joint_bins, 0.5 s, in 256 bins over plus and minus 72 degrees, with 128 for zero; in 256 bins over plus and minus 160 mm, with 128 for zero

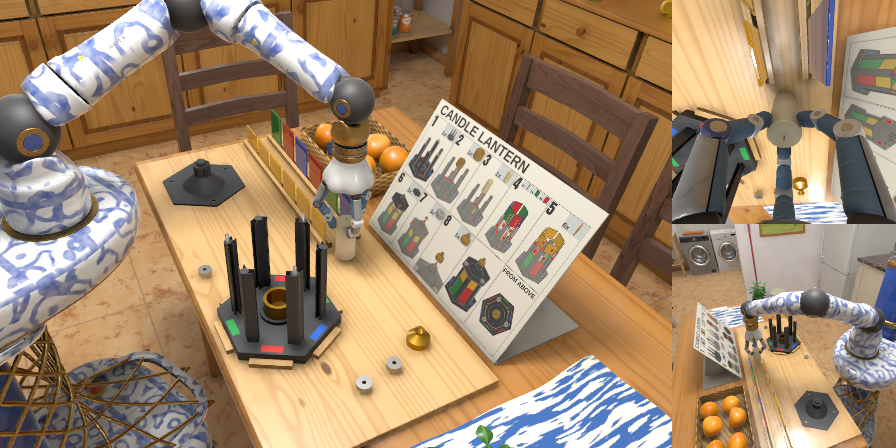R joints 13 59 -59 86 53 66 -19, 413 -396 95, -1 -1 -100, 45 -89 0, 32, tips 0 -23 145, 21 12 146, -21 12 145. Torso joints 500. Base. Camera -291 -900 763, 63 47 -61, 62 -79 3

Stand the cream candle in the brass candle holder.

126 112 118 129 116 141 115 31 128 132 125 124 126 124 132 125 124 127 128 128 128
